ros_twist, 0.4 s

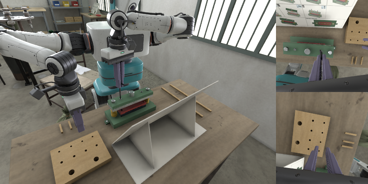R 409 -309 108, 0 -1 -100, -99 -17 0, 25. L 329 -110 203, 0 0 -100, 35 -94 1, 4. Base. Camera 836 -284 539, -72 38 -58, 44 90 4

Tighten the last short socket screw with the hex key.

right_twist: {linear: {x: 0.000, y: 0.000, z: 0.000}, angular: {x: 0.00, y: 0.00, z: 0.00}}
right_gripper: {position: 0.025}
left_twist: {linear: {x: 0.000, y: 0.004, z: 0.000}, angular: {x: 0.00, y: 0.01, z: -2.22}}
left_gripper: {position: 0.000}
cmd_vel: {linear: {x: 0.000, y: 0.000}, angular: {z: 0.000}}
